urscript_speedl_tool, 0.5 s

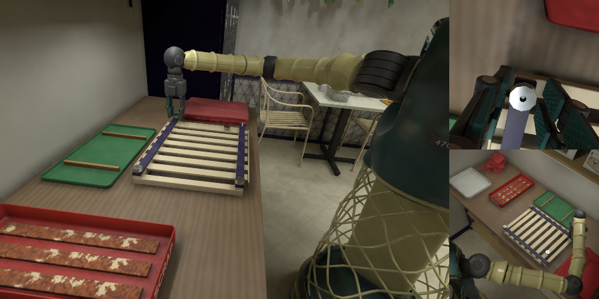R -184 391 999, 0 100 1, 99 0 -16, 36. Base. Camera 457, 4 49 87, 100 -8 0

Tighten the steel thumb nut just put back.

speedl(in_tool([-0.001, -0.001, 0.001, 0.00, 0.00, -1.90]), a=5)
rq_move(173)
set_base([0.000, 0.000, 0.000])
